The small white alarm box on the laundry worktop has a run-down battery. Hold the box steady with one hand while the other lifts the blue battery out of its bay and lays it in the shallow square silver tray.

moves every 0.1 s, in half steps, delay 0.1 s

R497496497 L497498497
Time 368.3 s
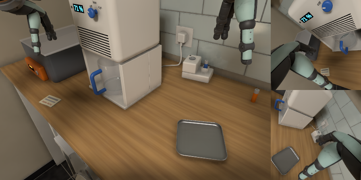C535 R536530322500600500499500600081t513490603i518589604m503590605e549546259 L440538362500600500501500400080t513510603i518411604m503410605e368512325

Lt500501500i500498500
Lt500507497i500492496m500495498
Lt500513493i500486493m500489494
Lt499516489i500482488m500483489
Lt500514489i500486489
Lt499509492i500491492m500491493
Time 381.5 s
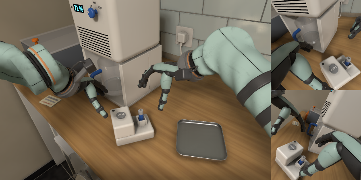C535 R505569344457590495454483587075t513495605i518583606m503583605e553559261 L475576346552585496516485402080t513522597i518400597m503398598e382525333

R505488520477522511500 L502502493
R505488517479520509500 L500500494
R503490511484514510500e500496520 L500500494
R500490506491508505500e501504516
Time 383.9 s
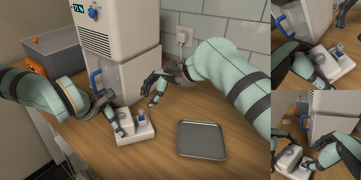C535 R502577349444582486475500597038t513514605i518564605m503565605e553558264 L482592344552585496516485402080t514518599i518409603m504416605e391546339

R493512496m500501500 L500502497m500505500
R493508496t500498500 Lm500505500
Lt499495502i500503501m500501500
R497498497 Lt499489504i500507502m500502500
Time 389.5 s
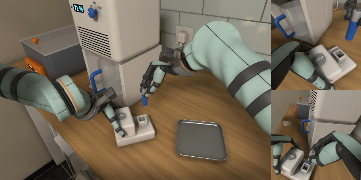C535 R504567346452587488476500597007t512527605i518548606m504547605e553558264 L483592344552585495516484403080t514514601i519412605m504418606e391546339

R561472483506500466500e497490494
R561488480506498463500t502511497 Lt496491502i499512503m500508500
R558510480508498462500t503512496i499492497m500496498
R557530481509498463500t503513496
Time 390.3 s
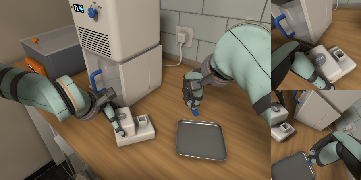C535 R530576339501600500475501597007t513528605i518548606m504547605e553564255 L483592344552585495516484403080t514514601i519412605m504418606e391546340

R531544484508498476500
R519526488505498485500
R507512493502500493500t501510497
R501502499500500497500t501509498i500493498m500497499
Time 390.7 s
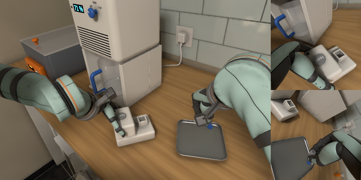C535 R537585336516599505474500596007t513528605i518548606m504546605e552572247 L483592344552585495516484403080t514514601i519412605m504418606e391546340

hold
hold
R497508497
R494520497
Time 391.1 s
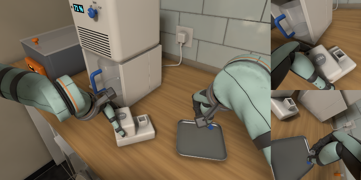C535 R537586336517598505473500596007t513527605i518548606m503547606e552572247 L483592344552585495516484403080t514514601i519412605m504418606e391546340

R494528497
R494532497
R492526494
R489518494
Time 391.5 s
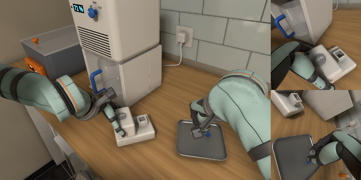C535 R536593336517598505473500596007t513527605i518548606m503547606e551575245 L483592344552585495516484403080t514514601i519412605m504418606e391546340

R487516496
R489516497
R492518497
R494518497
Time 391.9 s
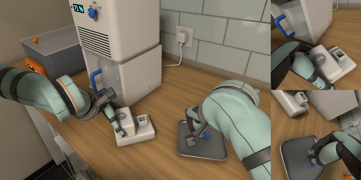C535 R534598335517598505474500596008t514527605i519548606m503546605e551577244 L483592344552585495516484403080t515514601i519412605m504418606e391546340

R497514497t500511496i499492497m500498499
R499508499t500512496
hold
hold
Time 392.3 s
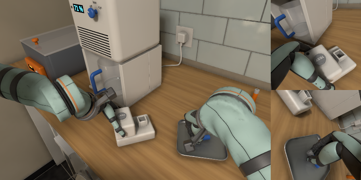C535 R533600335517598505473500596008t514526605i518548606m503547605e550578243 L483592344552585495516484403080t514514601i519412605m504418606e391546340

R499498499
Rt500513496i499491497
Rt500510497i499493497 Lt498493501i499509502m500506500
Rt500503499i500498499m500499500 Lt499498501i500503501m500502500
R499496499t500499500i500501500m500501500 L499502499t500501500i500499500m500499500
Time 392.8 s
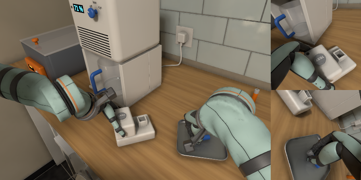C535 R533600335517598505473500596008t514526605i518548606m503547605e550578243 L483592344552585495516484403080t515514601i519412605m504418606e391546340

Rt500499500i500502500m500502500 L497500497t500501499m500498500
R497494497t500499500i500502500m500502500 L497498497t499500499i500499499m500498500
R494488497t500498500i500502500m500503500 L497496497t499501499i500498499m500498500
R492482497t500495500i500506500m500507500 L497494497t498504498i500491495m500493499
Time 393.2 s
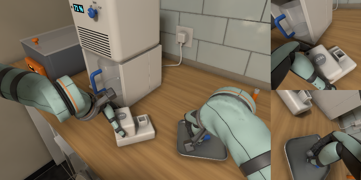C535 R533600335517599504474500596013t514524605i518551606m503549605e550578243 L483592344552585495516484403080t516518599i519411604m504416606e391546340

R487472496501498499500t500491499i500511499m500512500 L494490497t498510493i499486491m500484493
R485466493501496499500t500487499i500515499m500515500 L492486497t501510492i499485489m500485493
R480464488500490494500t499485499i500517499m500517500 L492484497t497506495i499494495
R476466487502482490500t499483500i500517500m500518500 L493484498t498500500i500500499
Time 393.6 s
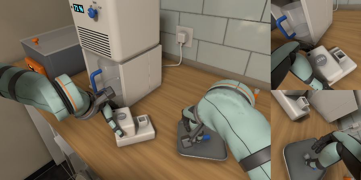C535 R531595334517598505472500596032t513516605i518561605m503560605e551576244 L482590344552585495516485403080t515526594i518399597m504403601e391545339

R473468487503474486500t500483500i499516500m500518500 L493484498t498496503i500502502
R472470485503470483500t500484499i499513500m500517500 L492484497t500496503
R472472485503468483500t500491499 L492484497t500496503i500501501
R472472485502466484500t500496499i500506499 L493484498m499500500
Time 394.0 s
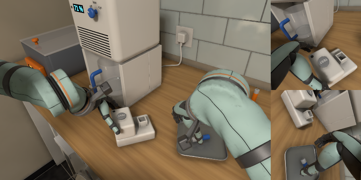C535 R525588331527595512452502588079t513493604i518584605m503585605e551574245 L480587343552585495516485403080t513524595i518398597m504399599e389542339

R472470485503466486500 L493486498
R471470487503466486500 L493486498
R471472490502466487500 L493484498
R469472491503464489500 L492484497
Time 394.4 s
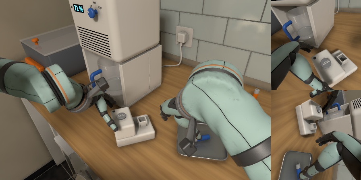C535 R520582329533592521434507575081t513491603i518588604m503588605e552573247 L479585344552585495516485403080t513522597i518399597m503399599e388541339

R469472494504464490500 L492484497
R469474494503464492500 L492484500
R468474495503464494500 L490482504
R468476495504464496500 L487482507500502500500
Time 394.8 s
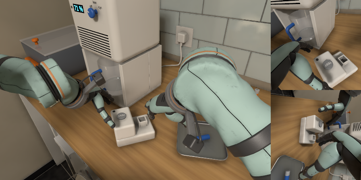C535 R514577328533589533416511554081t513491603i518588604m503588605e553572251 L478582344552585495516485403080t513522597i518399597m503399599e386539339

R466480496506464497500 L486480511
R465484498507464499500 L483478514497502500500
R466486496510464502500 L484478515
R465490498510466504500 L486478514499502499500
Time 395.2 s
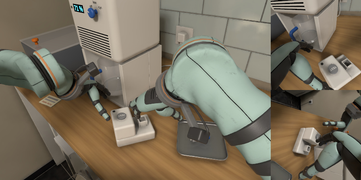C535 R506573328524586545405512529081t513491603i518588604m503588605e554571256 L475578346552585494515484402080t513522597i518399597m503399599e383538340

R465496498511466506500 L487478512
R465502498514466506500 L487478512
R465506495515468507500 L487476515
R465510495517468509500 L488476514
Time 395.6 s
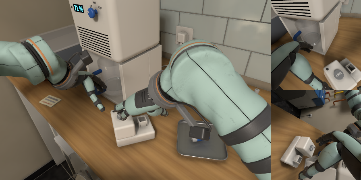C535 R498572329507582557400507503081t513491603i518588604m503588605e554575259 L473574350552585493514483402080t513522597i518399597m503399599e379538341

R465514495517470509500 L488478511503498500500
R466516494517474509500 L488478511503496500500
R475512494513480507500 L491482508
R485506495510488504500 L493488504501498501500
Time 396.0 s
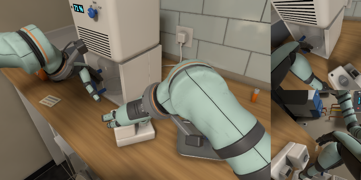C535 R489576328487573567402501480081t513491603i518588604m503588605e553585260 L470569354552585495516484403080t513522597i518399597m503399599e377536340

R490502496504494501500 L496494501
hold
hold
hold
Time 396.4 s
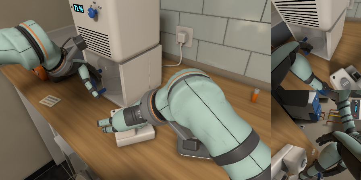C535 R488577328483571569403500475081t513491603i518588604m503588605e553586260 L470568354552585495516485403080t513522597i518399597m503399599e377535340

hold
hold
R500498497
hold
R499496496
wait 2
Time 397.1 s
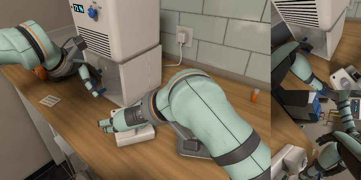C535 R488577328483571569403500476081t513491603i518588604m503588605e553587260 L470568354552585495516485403080t513522597i518399597m503399599e377535340

R496506504t500507501i500494501m501497500
R494518511t500509501i500492501m501495500
R493532521i500493501m500495500
R491540528t500506500i500495500m500495500
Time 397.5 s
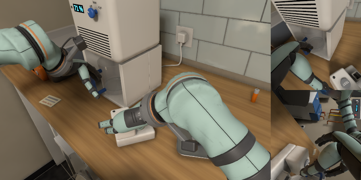C535 R487580330483571569403500476072t513498604i518581605m504585605e553587260 L470568354552585495516485403080t513522597i518399597m503399599e377535340

R490538527t500505500i500495500m500495500
R491532522t500505500i500496500m500495500
R495522515t500506500i500495500m500495500
R500498497500500500500t500505500i500495500m500495500
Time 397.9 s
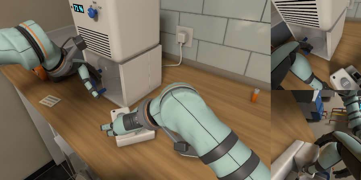C535 R486589336483571568403501475059t513505604i517575605m504578605e553589263 L470568354552585495516485403080t513522597i518399597m503399599e377535340

Rt500505500i500496500m500495500
R500492494t500499500i500495500m500495500
R500494497i501500500m500495500 L500494497
Ri500501500m500495500
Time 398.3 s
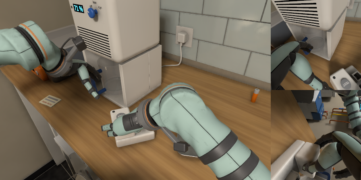C535 R486588335483571568403501475054t513505604i518571605m504572605e553589262 L470568354552585495516485403080t513522597i518399597m503399599e377535340

R499498499500500500500m500495500
Rt500504500i500498500m500499500e501492499
R500496497t500506500i500496500e503488492
Re502482493
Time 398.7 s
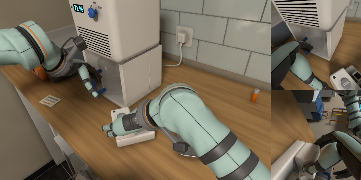C535 R486589336483571568403501475052t513506604i518571605m504571605e553588262 L470568354552585495516485403080t513522597i518399597m503399599e377535340

R497496497i500497500m500498500
hold
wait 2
Rt500506500
Rt500514499i500492499m500495499e503486492
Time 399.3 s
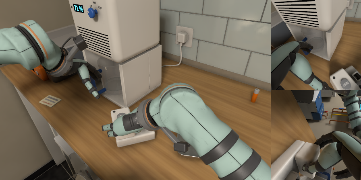C535 R486588336483571568403501475052t513506604i518571605m504571606e553587261 L470568354552585495516485403080t513522597i518399597m503399599e377535340

Rt501521498i499487499m500492499e505460479
Rt501522497i499486498m500492498e505446476
Rt501522497i499486498m500491498e500444477
Re499444479
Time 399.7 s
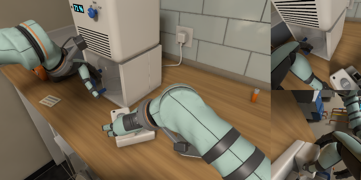C535 R486588335483571568403501475050t513508604i518570605m503570605e554576256 L470568354552585495516485403080t513522597i518399597m503399599e377535340

Re496446484
Re496448484
R500496497e496464490
Re499484496
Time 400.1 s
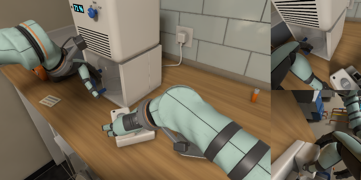C535 R486588336483571568403501475050t513507605i517569605m503570605e553567253 L470568354552585495516485403080t513522597i518399597m503399599e377535340

hold
hold
R501496507
R507494519500504500500
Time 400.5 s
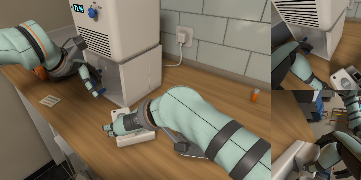C535 R486589336483571568403501475050t513507605i517569605m503570605e553565252 L470568354552585495516485403080t513522597i518399597m503399599e377535340

R519494537500508500500
R533494557500512500500
R547494569500516500500
R554496573501520499500
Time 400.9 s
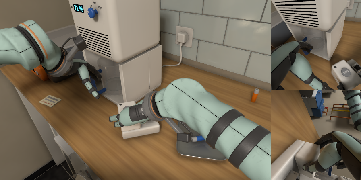C535 R492588346487572569402500482049t513507605i517569605m503570605e553562260 L470568354552585495516485403080t513522597i518399597m503399599e377535340

R558496572501524499500e498476532
R561494569501528499500e497476531
R564494569501530499500e498482530
R565494568503532500500e497482531
